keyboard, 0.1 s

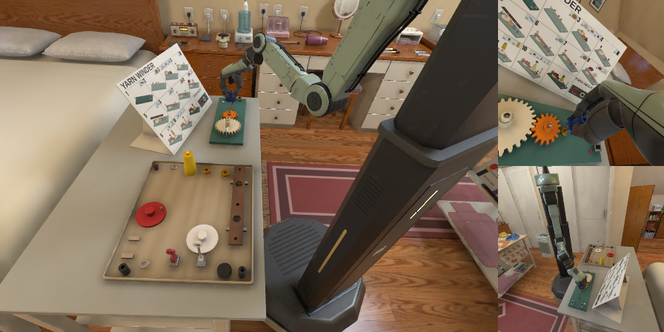R -53 522 978, -2 100 2, -91 -3 42, 11, tips 19 42 148, 31 72 149, 8 73 150, -13 52 68. Base. Camera 630, 4 70 71, 100 -5 0

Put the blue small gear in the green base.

> a1 f1 e2 x11
